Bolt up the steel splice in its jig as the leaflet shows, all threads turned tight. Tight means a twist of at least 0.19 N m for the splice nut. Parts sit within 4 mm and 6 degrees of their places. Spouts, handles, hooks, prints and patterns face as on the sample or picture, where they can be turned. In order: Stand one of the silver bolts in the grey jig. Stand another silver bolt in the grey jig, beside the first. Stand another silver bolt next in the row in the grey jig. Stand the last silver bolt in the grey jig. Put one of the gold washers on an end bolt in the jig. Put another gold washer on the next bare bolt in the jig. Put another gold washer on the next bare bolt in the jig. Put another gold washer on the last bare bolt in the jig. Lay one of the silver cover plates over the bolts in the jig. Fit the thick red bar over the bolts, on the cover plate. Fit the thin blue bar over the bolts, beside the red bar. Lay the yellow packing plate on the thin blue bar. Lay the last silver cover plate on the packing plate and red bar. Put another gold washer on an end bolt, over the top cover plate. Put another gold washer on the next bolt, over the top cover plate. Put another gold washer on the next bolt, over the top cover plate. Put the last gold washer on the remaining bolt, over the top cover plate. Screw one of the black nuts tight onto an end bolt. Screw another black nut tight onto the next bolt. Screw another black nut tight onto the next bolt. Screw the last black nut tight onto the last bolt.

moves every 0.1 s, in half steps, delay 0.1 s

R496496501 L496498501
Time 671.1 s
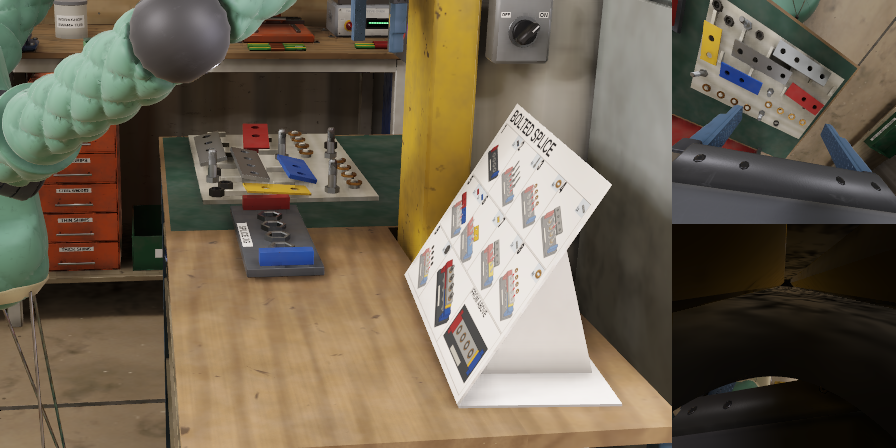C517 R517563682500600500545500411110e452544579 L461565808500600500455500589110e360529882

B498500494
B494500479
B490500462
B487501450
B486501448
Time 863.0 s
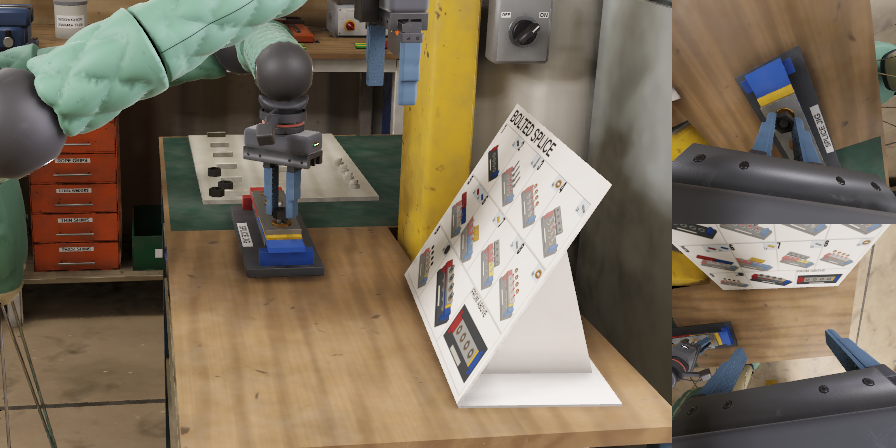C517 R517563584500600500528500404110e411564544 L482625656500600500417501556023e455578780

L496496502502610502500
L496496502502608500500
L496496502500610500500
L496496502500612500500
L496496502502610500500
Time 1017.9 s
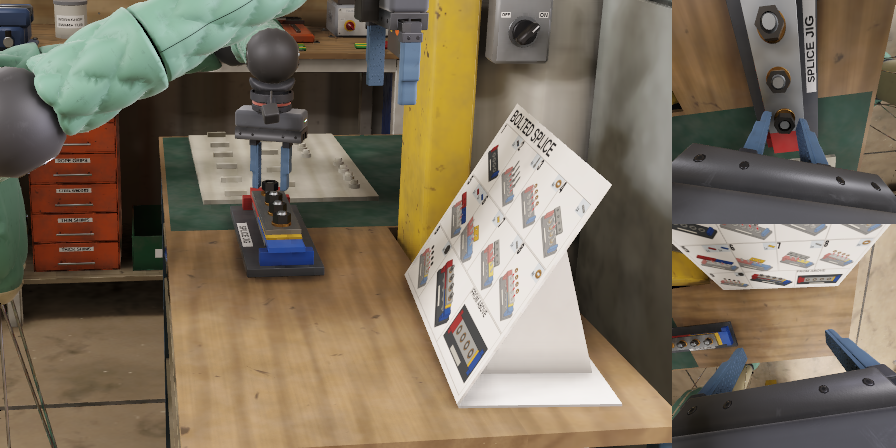C517 R517563584500600500528500404110e411564544 L476626696500600500400500510036e449580819

L498496502500390498500
L498496500500390500500
L496496500500390500500
L498498502500390500500
L498496502500390500500e494470492
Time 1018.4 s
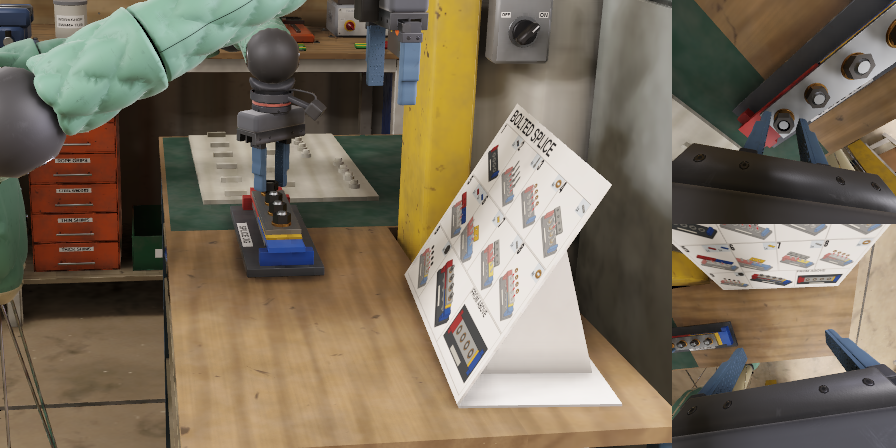C517 R517563584500600500528500404110e411564544 L476626696500600500439500421036e447572819

L498496502500388500500
L496496500500388498500
L496496502500388500500
L498496502500390500500
L498498502500392500500
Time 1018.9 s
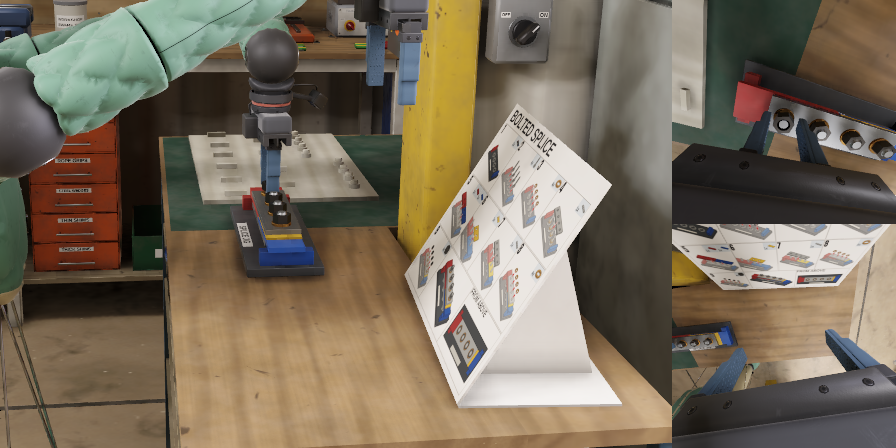C517 R517563584500600500528500404110e411564544 L476625696500600500535500406036e444562819

L498496500500398500500
L498496500500434500500
hold
hold
L498498502500500500464
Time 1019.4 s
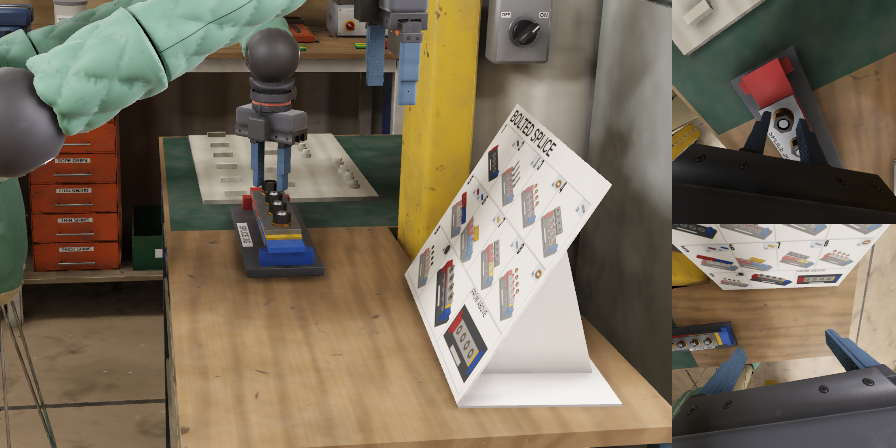C517 R517563584500600500528500404110e411564544 L476625696499600500586500450036e442555817

hold
hold
hold
L498498502500508498500
L498498502500546500500
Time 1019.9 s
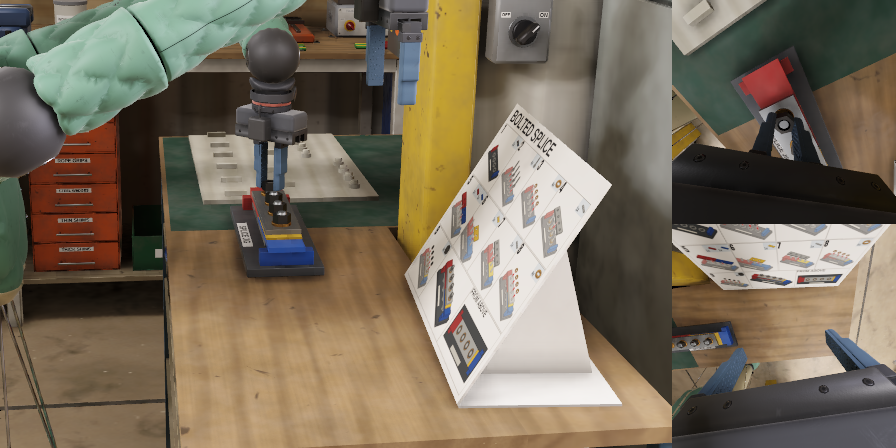C517 R517563585500600500528500404110e411564544 L476625696499600500586500450023e442555817

L498498502500584500500
L498498502500604500500
L498498500500610500500
L498498500500610500500e516542496
L498498500500610500500
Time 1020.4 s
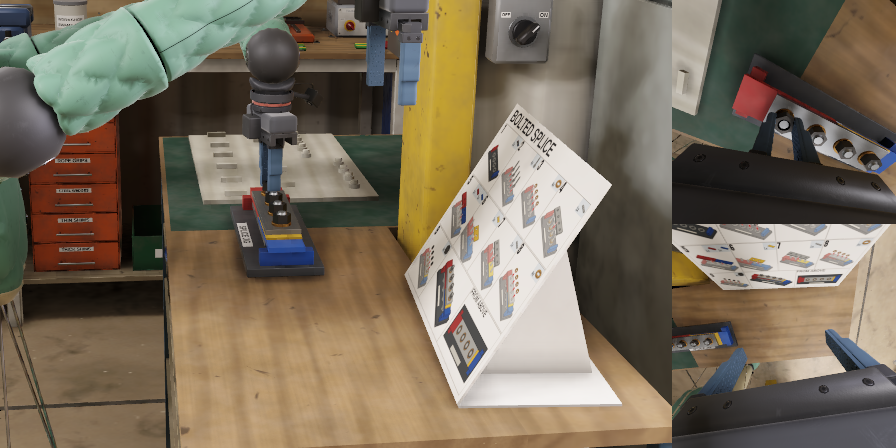C517 R517563584500600500528500404110e411564544 L476625696499600500532500405023e445563819

L498498502498612500500
L498498502498612500500
L498498502500610498500
L498498500500612498500
L498498500500608500500
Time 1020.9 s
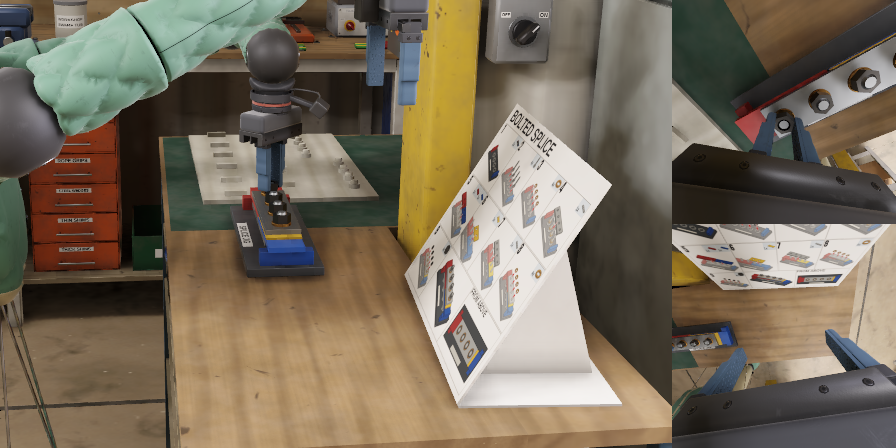C517 R517563584500600500528500404110e411564544 L476626696500600500437500423023e447573819

L498498500500612500500
L498498500498610500500
L498498502498610500500e508528494
L498498502500610500500
L498498500500610500500
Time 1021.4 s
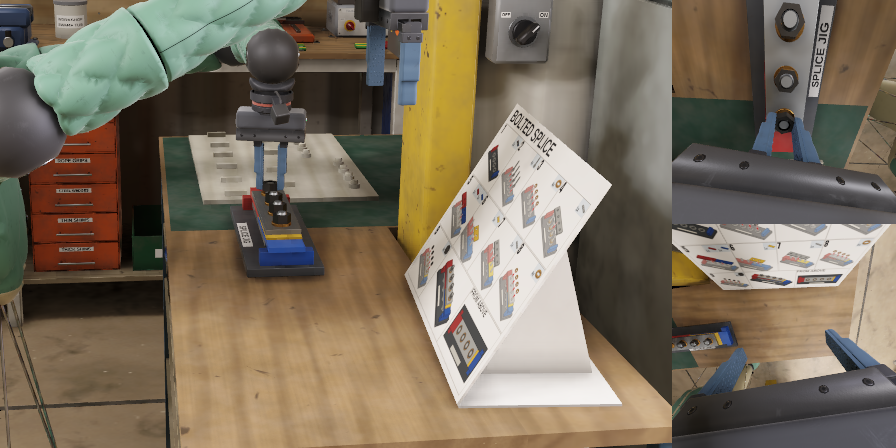C517 R517563584500600500528500404110e411564544 L476626696500600500401500511023e449581819

L498498500498612500500
L498498500498612500500
L498498502498612500500
L498498500500610500500
L498498500500612500500
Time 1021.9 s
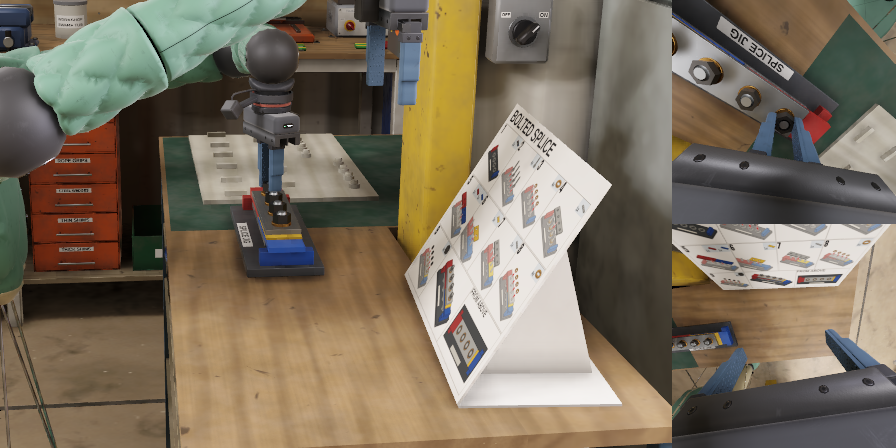C517 R517563584500600500528500404110e411564544 L476626696500600500456500590023e450587819

L498498500498610500500
L498498502498612500500
L498498502500610500500
L498498500500612500500
L498498500500604500500
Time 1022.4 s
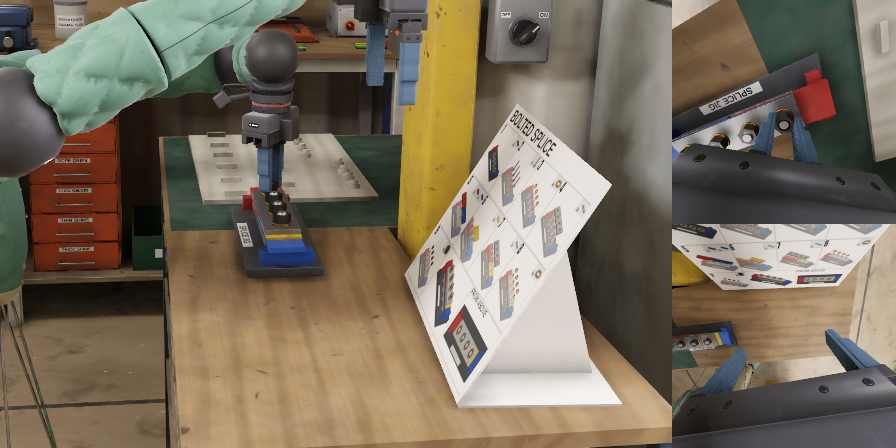C517 R517563584500600500528500404110e411564544 L476626696500600500553500585023e451593818

L498498500500568500500
L498498502500524500500
hold
hold
L498498502500498500513
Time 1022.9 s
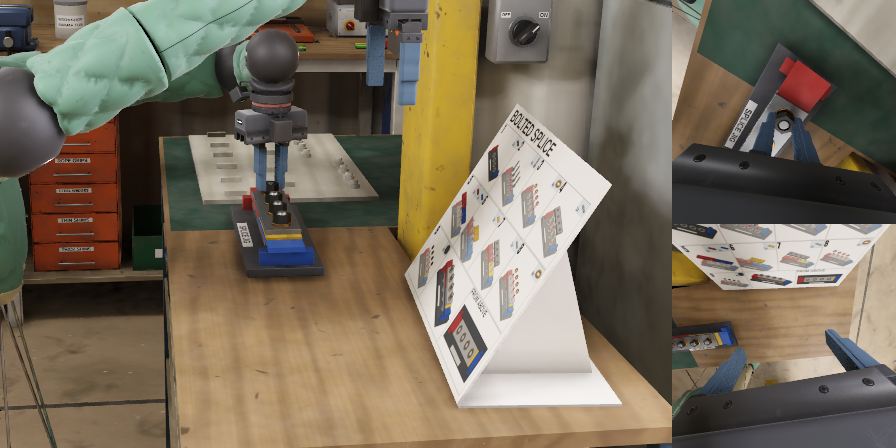C517 R517563584500600500528500404110e411564544 L476626696500600500587500549023e452595818

hold
hold
hold
L496496500500494500500
L496496500500456500500
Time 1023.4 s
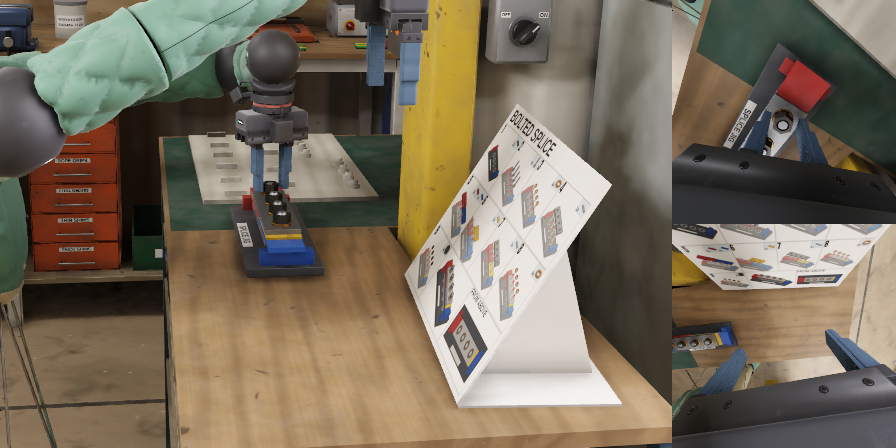C517 R517563585500600500528500404110e411564544 L476626696500600500587500550036e452595818

L498496500500414498500
L498496502500392498500e500482494
L496498502500390500500
L496496500500392500500
L498496500500390500500
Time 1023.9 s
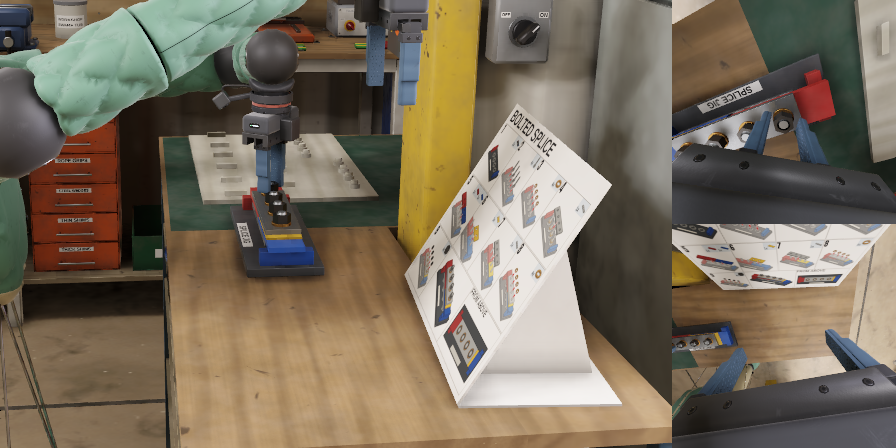C517 R517563584500600500528500404110e411564544 L476626696500600500533500594036e451591818

L498498502500388500500
L498498502500390500500
L498496502498390498500
L496496500500392498500
L496498502500392500500e498478496
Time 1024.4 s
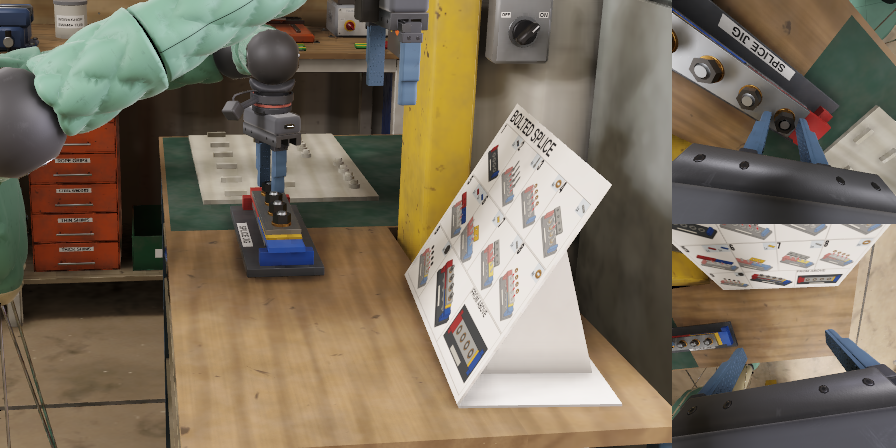C517 R517563584500600500528500404110e411564544 L476626696500600500437500578036e450586819

L498496500500390500500
L498496502500390500500
L496498502500390500500
L498496502500390498500
L498496502500390498500
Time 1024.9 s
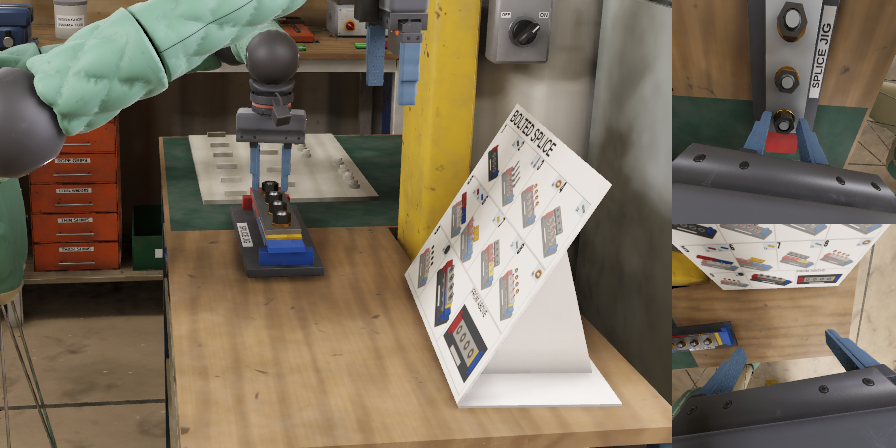C517 R517563584500600500528500404110e411564544 L476626696499600501401500490036e449579819

L498496502500390500500
L498496500498390500500
L498496500500390500500e496470490
L496498502500390500500
L496496502500392498500
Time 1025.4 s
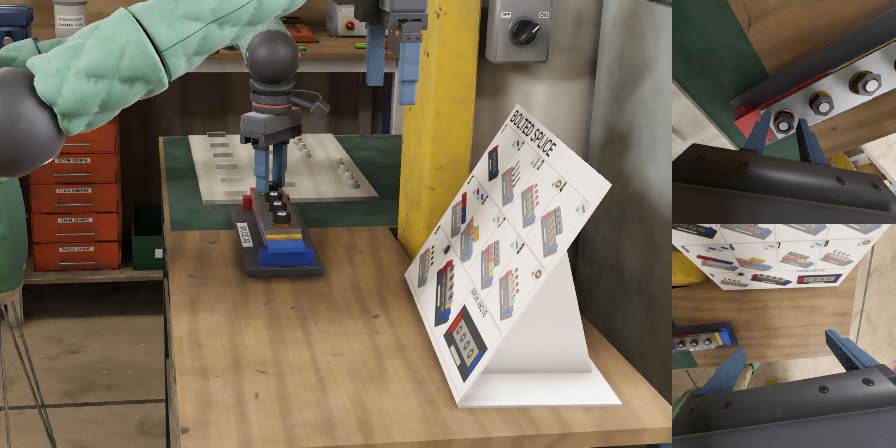C517 R517563584500600500528500404110e411564544 L476626696499600500456500410036e447571819

L498498502500388498500
L498496500500390500500
L496496500500390500500
L498496502500390500500
L498498502500398500500
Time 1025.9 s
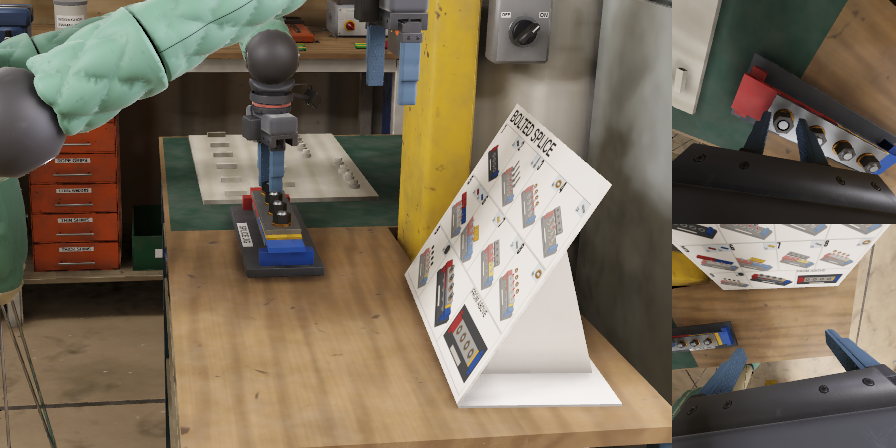C517 R517563584500600500528500404110e411564544 L476626696500600500552500415036e444562818

L498496502500434500500
hold
L498496502500496500500
L498498502500500500464
hold
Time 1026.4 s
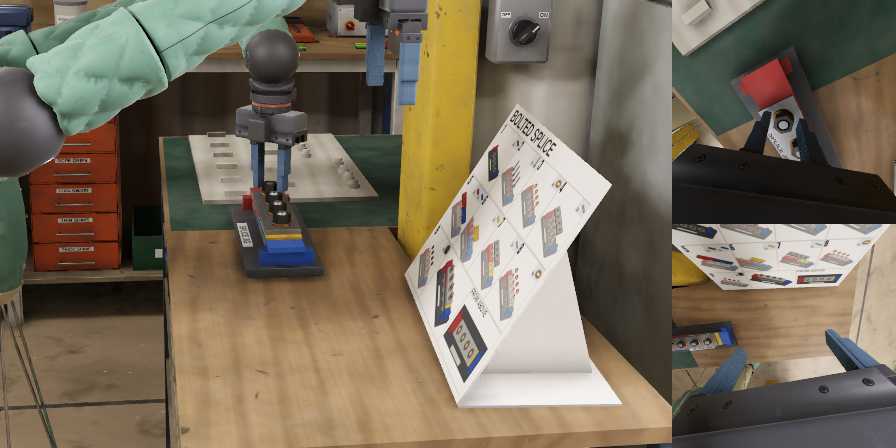C517 R517563584500600500528500404110e411564544 L476626696500600500586500450036e442556818

hold
hold
L498496500500508500500
L498496500500544500500
L496498500498586500500
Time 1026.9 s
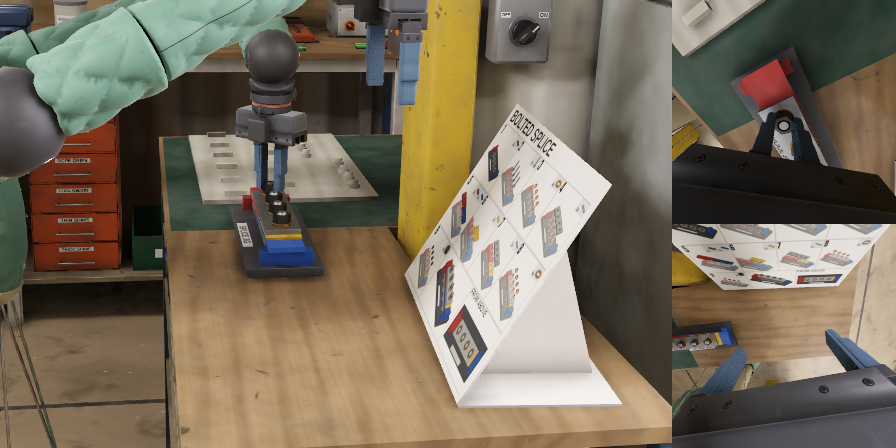C517 R517563585500600500528500404110e411564544 L476626696500600500585500448023e442557818

L496498500498608500500
L496498500500612500500e518546496
L496498500500612500500
L496498500500612500500
L498498500500612500500
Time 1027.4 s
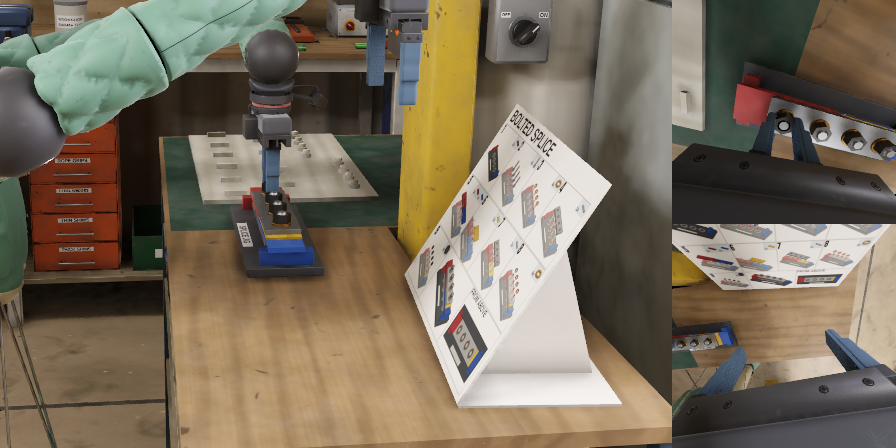C517 R517563584500600500528500404110e411564544 L476626696500600500513500401023e445566819

L498498502500610502500
L498498502500608502500
L496498502500612500500
L498498502500610500500
L498498502500612500500e510532492
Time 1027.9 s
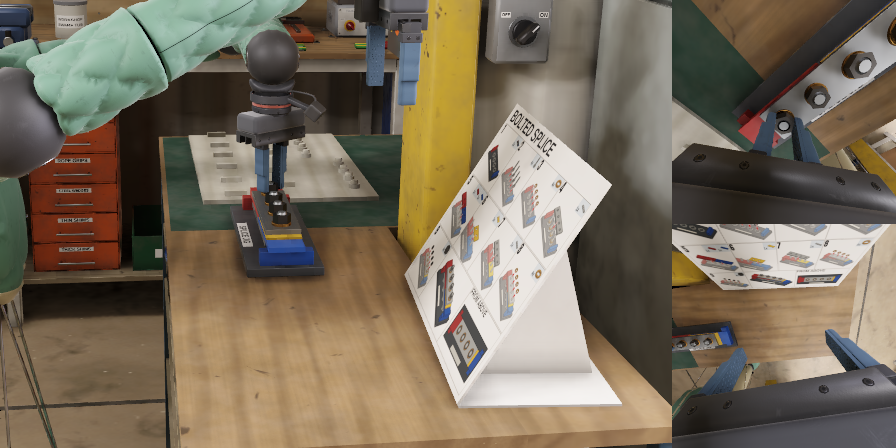C517 R517563584500600500528500404110e411564544 L476626696500600500423500436023e448576819

L498498502500608500500
L498498502500610500500
L498498502500612500500
L498498502500612500500
L498498502500608500500
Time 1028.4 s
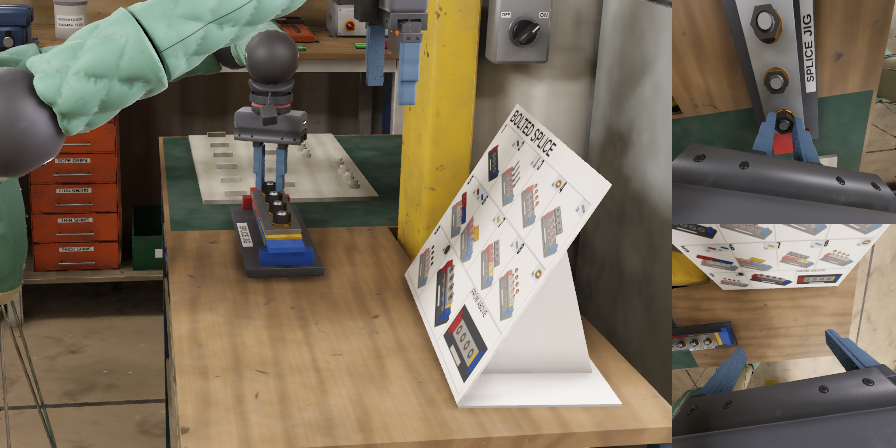C517 R517563584500600500528500404110e411564544 L476626696500600500405500532023e450583819

L498498502500612500500
L498498502500612500500
L500498502500610500500
L500498502500610500500
L500498502500608500500
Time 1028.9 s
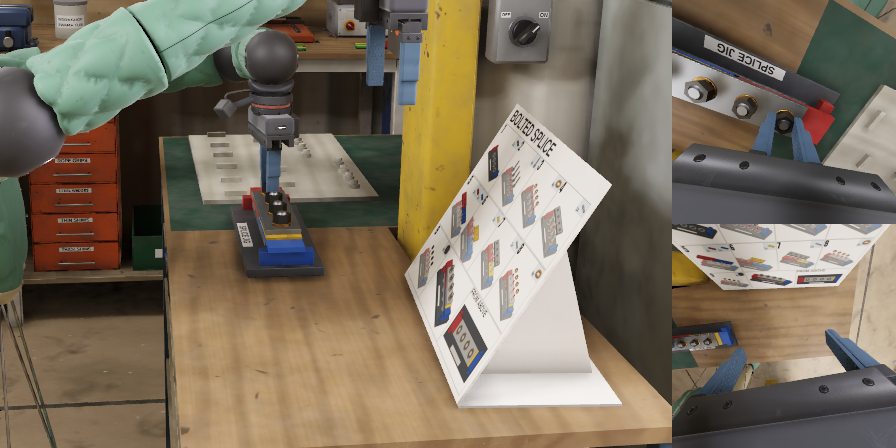C517 R517563584500600500528500404110e411564544 L475626696500600500476500597023e451589819

L500498500500612500500
L500498500498610500500
L498498500498612500500e504516492
L498498500500604498500
L498498500500566498500
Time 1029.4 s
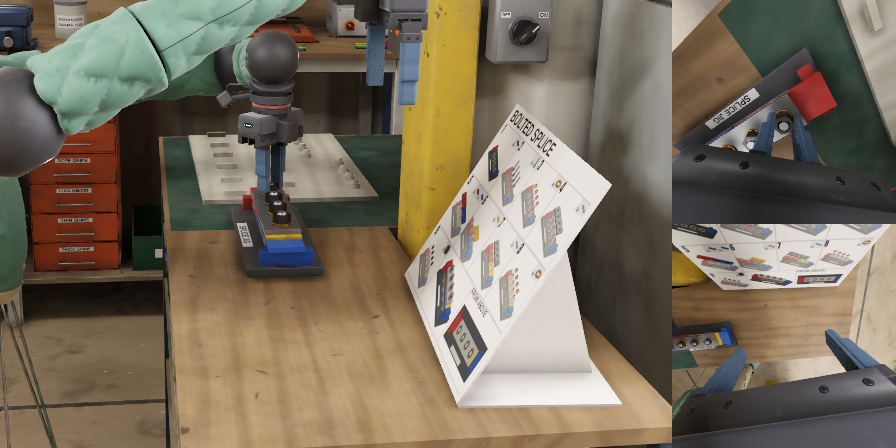C517 R517563585500600500528500404110e412564544 L476626696500600500569500573023e452594818

hold
L498496500500504500500
hold
hold
L498496500498500500513
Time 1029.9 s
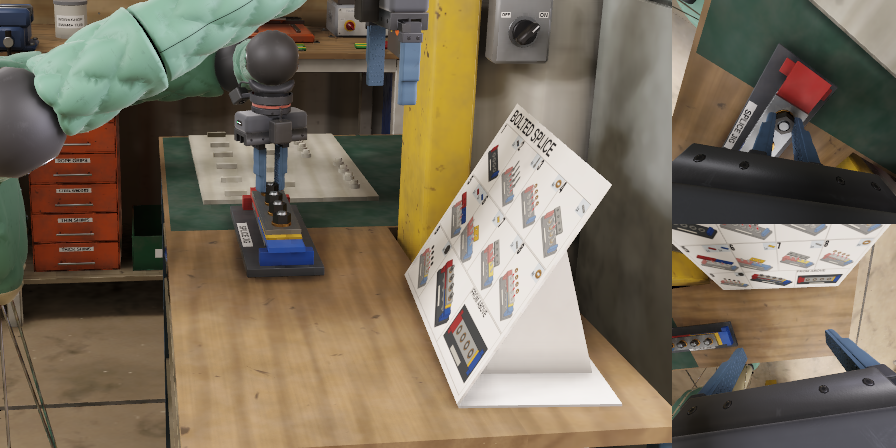C517 R517563584500600500528500404110e411564544 L476626696500600500587500549023e452595818

hold
hold
hold
L498498500500492498500
L498498502500454498500
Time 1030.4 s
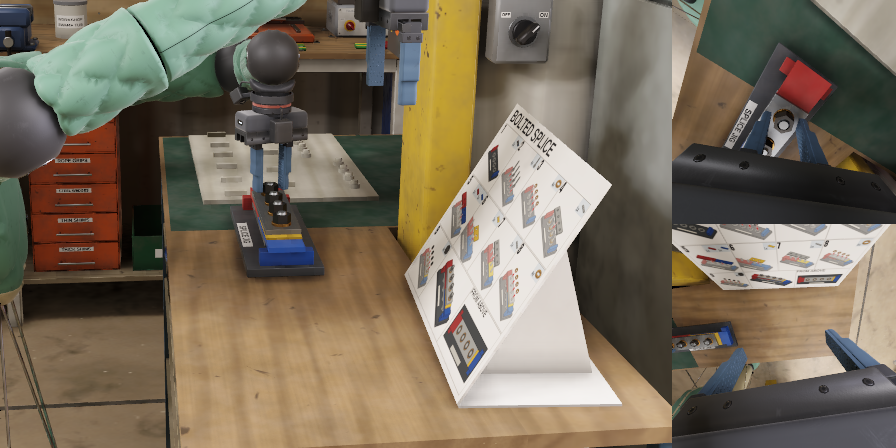C517 R517563584500600500528500404110e411564544 L476626696500600500587501549036e452595818

L496498502500414500500
L496496502500394500500
L498496500500392500500
L498496500500392500500
L498498502500390500500
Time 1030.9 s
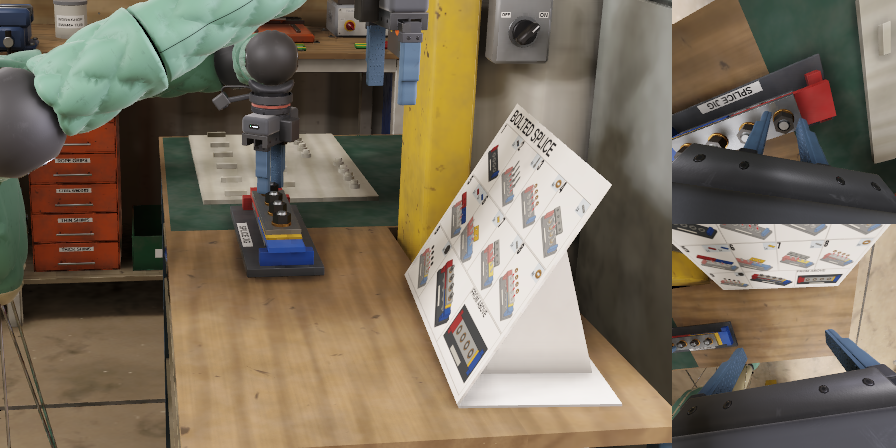C517 R517563584500600500528500404110e411564544 L476626696500600500533500594036e451592818

L496498502500390500500
L496496502500390500500
L498496500500390500500
L498496500500390500500
L498498502500390500500
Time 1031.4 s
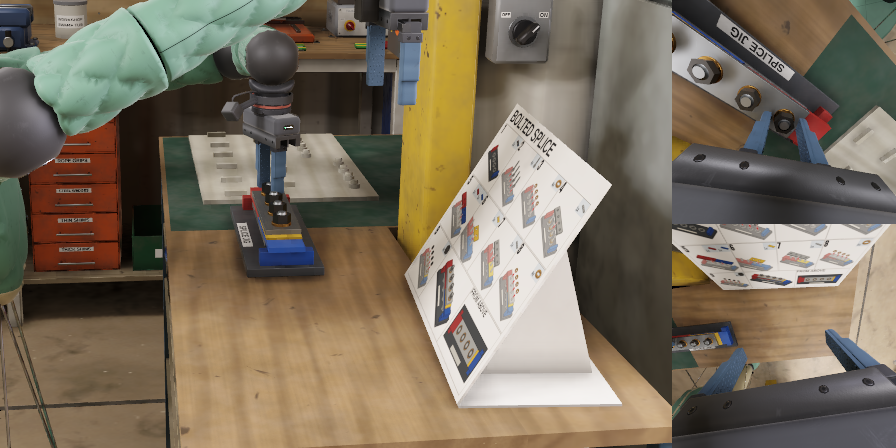C517 R517563585500600500528500404110e411564544 L476626696500600500438500578036e450587819

L498496502500388498500
L498496502500390498500e498476494
L496496502500392500500
L496496502498390500500
L498496500500388498500
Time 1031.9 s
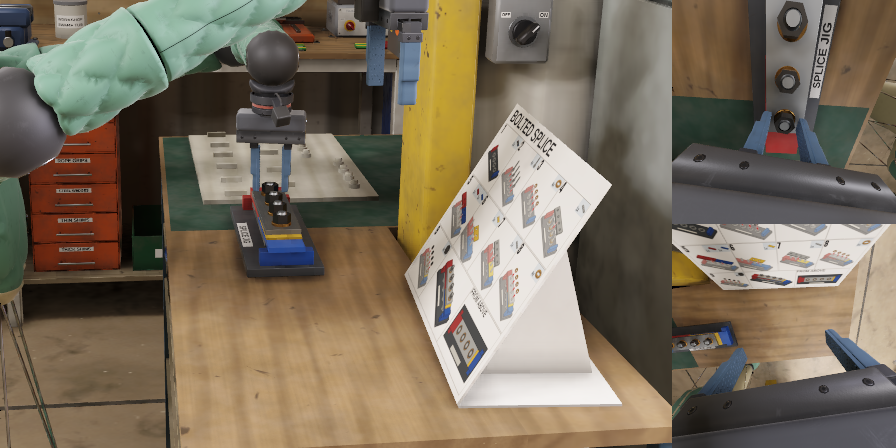C517 R517563584500600500528500404110e411564544 L476626696500600501400500490036e449580819

L498498502500388500500
L498498500500390500500
L498496502500390500500
L496496502500388500500e494466490
L496496502500390500500
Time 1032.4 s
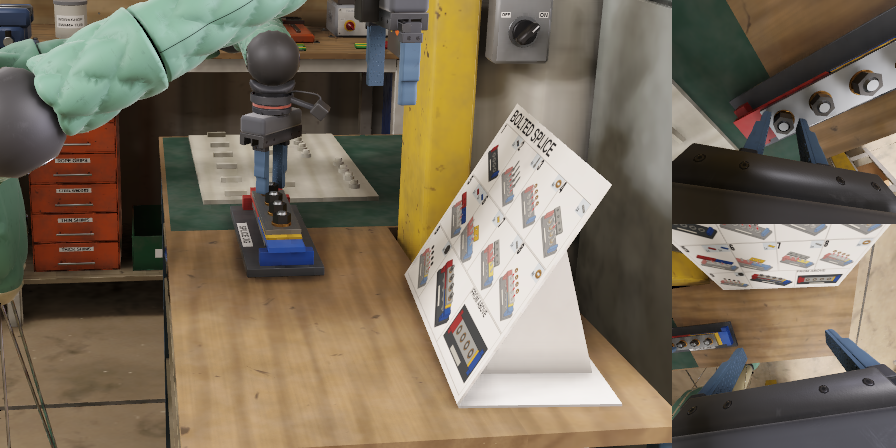C517 R517563584500600500528500404110e411564544 L476626696499600500456500410036e447573819

L498496502500388498500
L498496500500390498500
L498498500500388500500
L498496500500388500500
L498498502500396500500
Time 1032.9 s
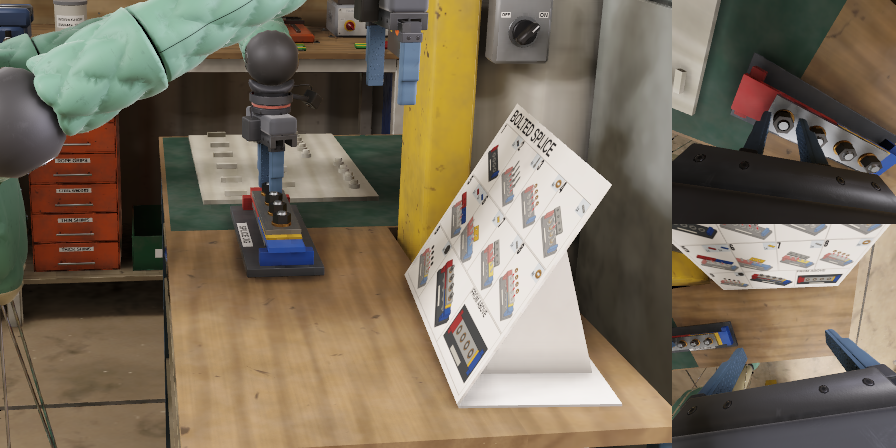C517 R517563584500600500528500404110e411564544 L476626696500600500552500414036e444562819

L496496502500434500500
L496498502500476500500
L498496502
L498496502500500500464
hold
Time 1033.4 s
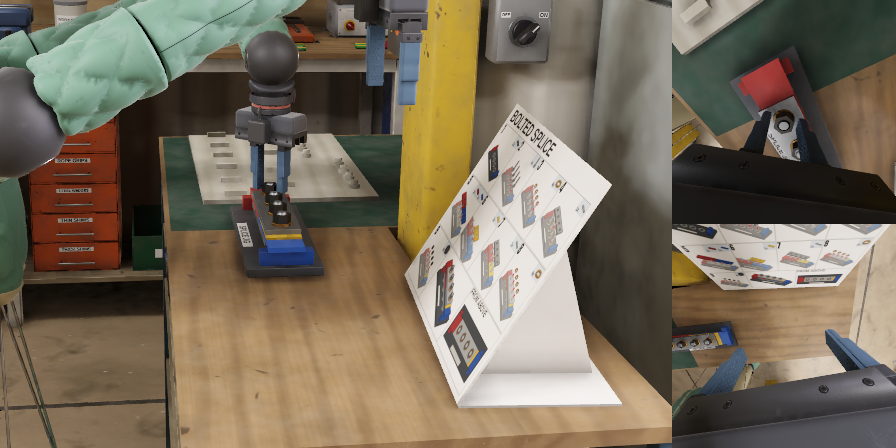C517 R517563584500600500528500404110e411564544 L476626696500600500587500450036e443557818

hold
hold
L498496500500508500500
L498496500500544500500
L498498500500584500500
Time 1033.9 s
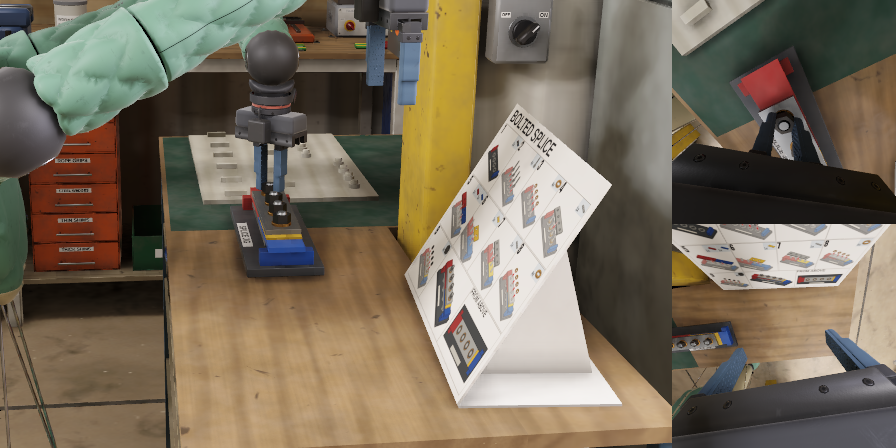C517 R517563584500600500528500404110e411564544 L476626696500600500586500448023e443557818

L498498500498604500500
L498498500498610500500
L498498500500608500500
L498498500500608500500
L498498500500610500500
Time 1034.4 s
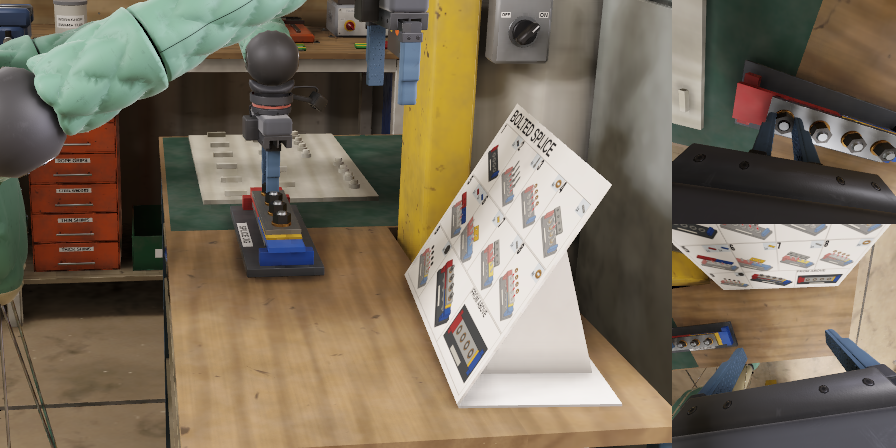C517 R517563585500600500528500404110e411564544 L476626696500600500516500401023e446567819

L498498502500610500500
L498498502498608500500
L498498502500608500500e512534490
L498498500500608500500
L498498500500608500500
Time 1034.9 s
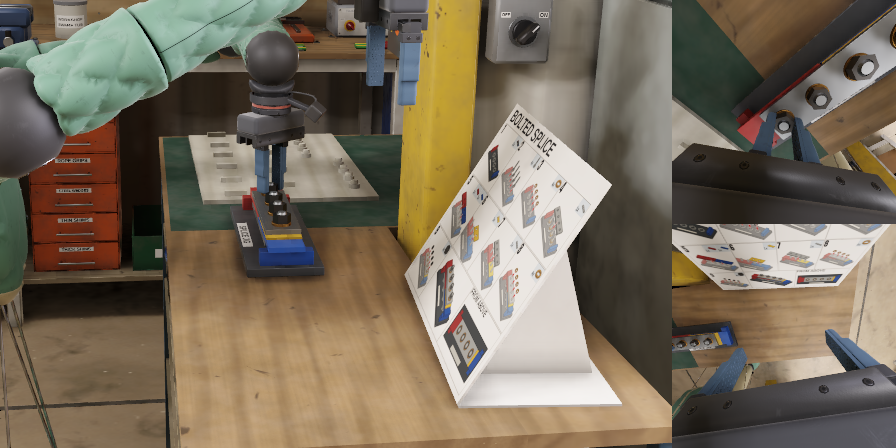C517 R517563584500600500528500404110e411564544 L476627696500600500425500434023e448576819

L498498502500608500500
L498498502500608500500
L498498502500608500500
L498498502500610500500
L498498502500610500500
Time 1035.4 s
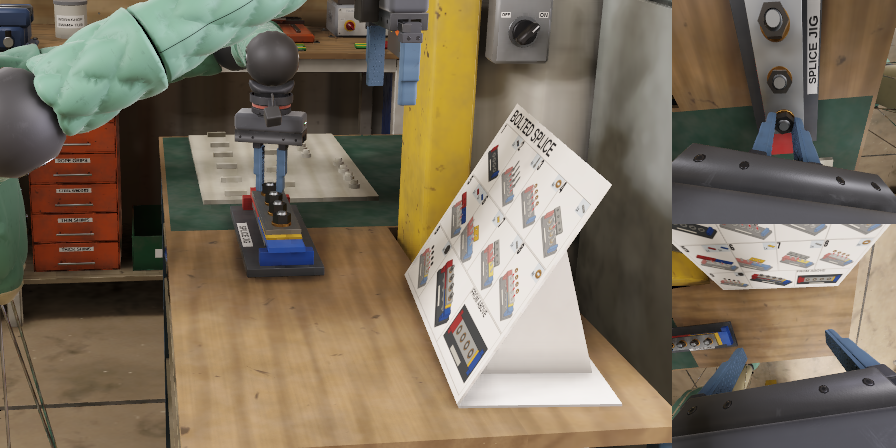C517 R517563584500600500528500404110e411564544 L476627696500600500403500525023e450583819

L498498502500608500500
L498498502500608500500e506520490
L498498500500606500500
L498498500500606500500
L498498500500608500500
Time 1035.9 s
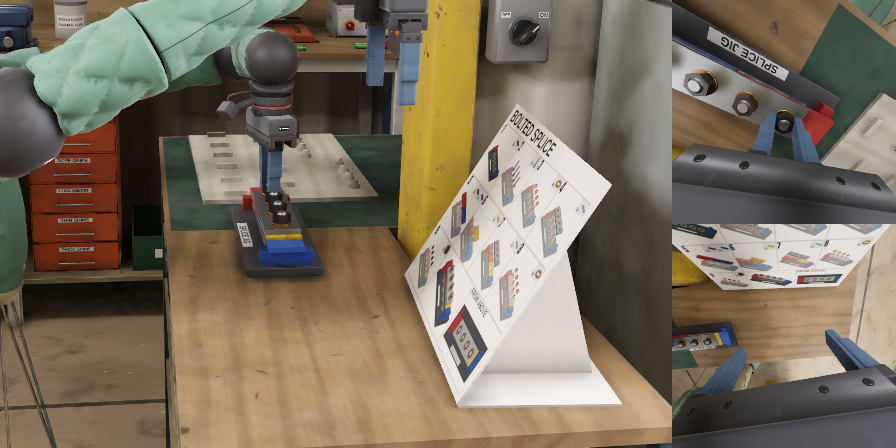C517 R517563584500600500528500404110e411564544 L476627696500600500468500595023e451589819

L498498500498608500500
L498498502498610500500
L498498500500608498500
L498498500500602500500
L498498500500566500500
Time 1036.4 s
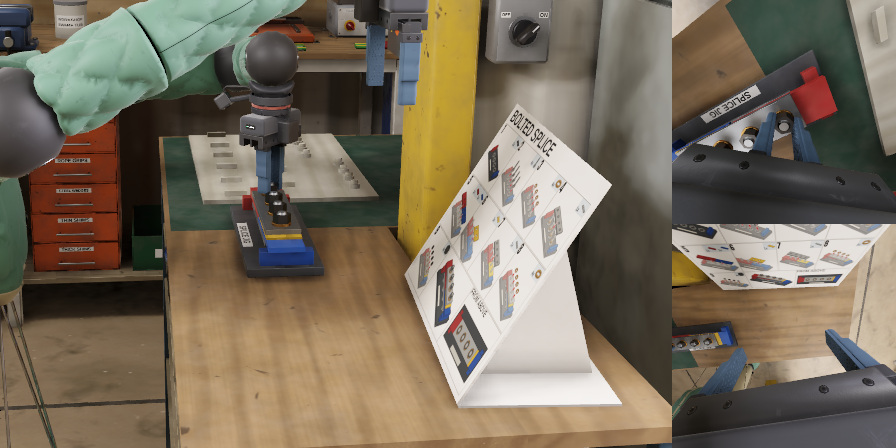C517 R517563584500600500528500404110e411564544 L476627696500600500561500579023e451594818

hold
L498498500500508500500
hold
hold
L498498500500506500514
hold
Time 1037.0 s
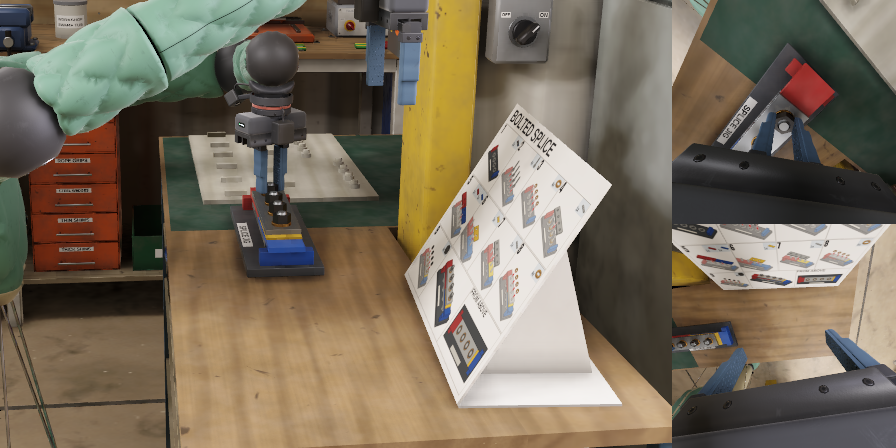C517 R517563585500600500528500404110e411564544 L476627696500600500580500560023e452595818

hold
hold
L496492502e500490498
L496468502e496448496
L496438502500500498540e492428498
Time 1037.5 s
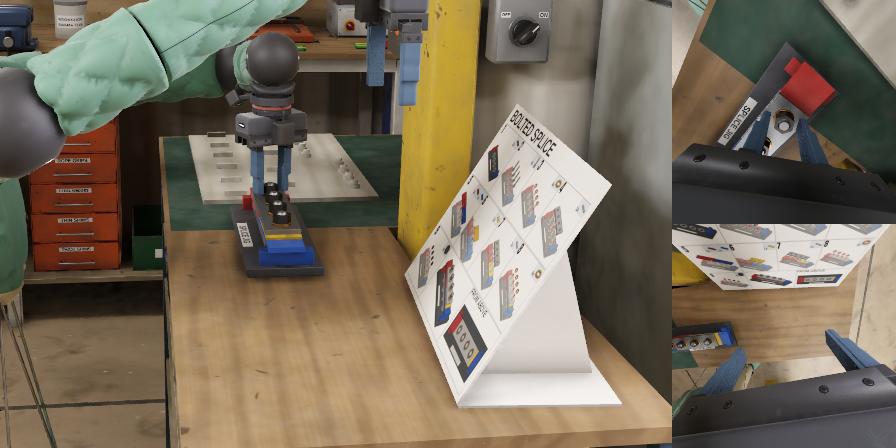C517 R517563584500600500528500404110e411564544 L476627696500600500581500558037e452594818

L488410502498500498540e492434494
L478398502498500500522
L464396505e490440490
L454404507e478412498
L458428507e478422500
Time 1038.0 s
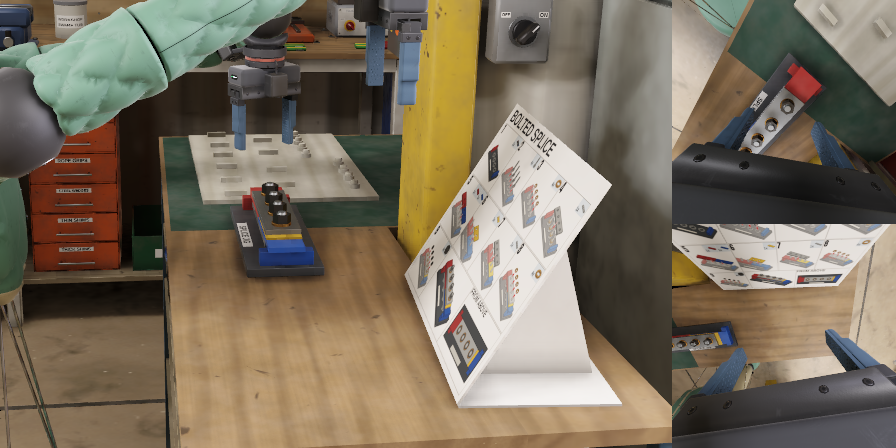C517 R517563584500600500528500404110e411564544 L472605696500600499581500558080e448576818

L470448505
L486476502
L496492502
hold
hold
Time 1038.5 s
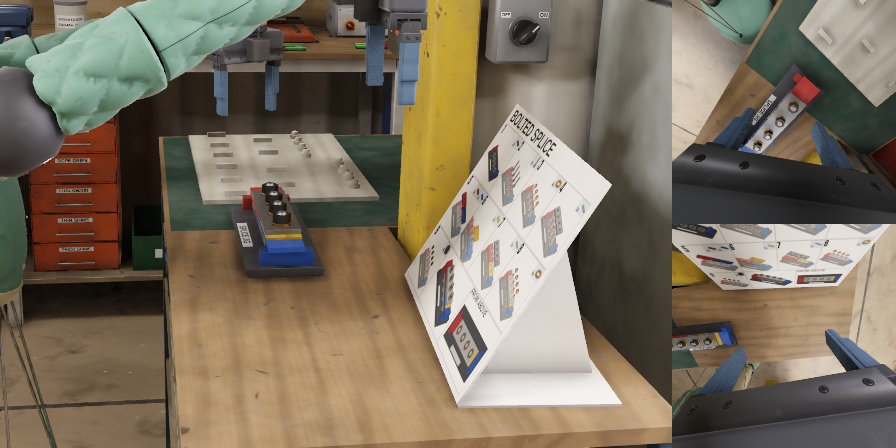C517 R517563584500600500528500404110e412564544 L466594697500600499581500558080e445564819

hold
hold
L496496502
L496496502
hold
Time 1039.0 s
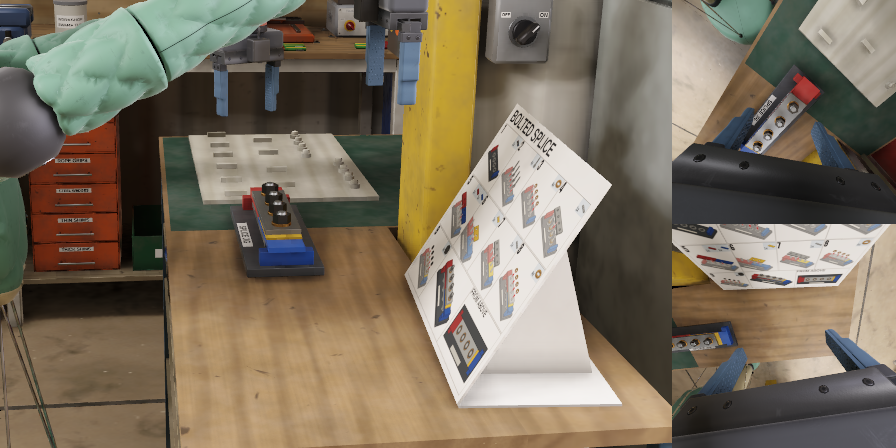C517 R517563584500600500528500404110e411564544 L466594697500600500581500558080e445564820

hold
hold
hold
hold
hold
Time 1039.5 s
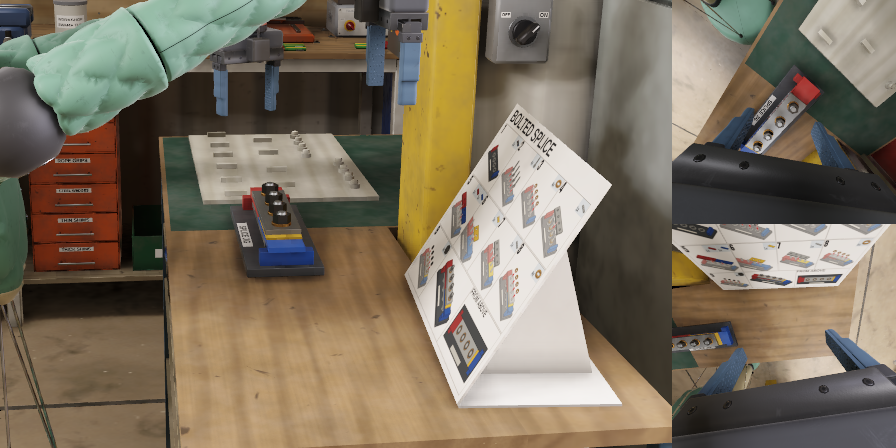C517 R517563584500600500528500404110e411564544 L466594697500600500581500558080e445564820

hold
hold
hold
hold
hold
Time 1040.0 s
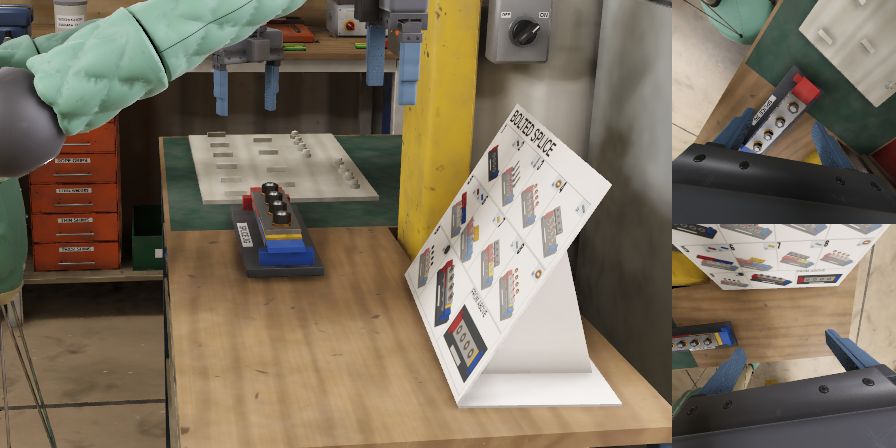C517 R517563584500600500528500404110e411564544 L466594697500600500581500558080e445564820

done
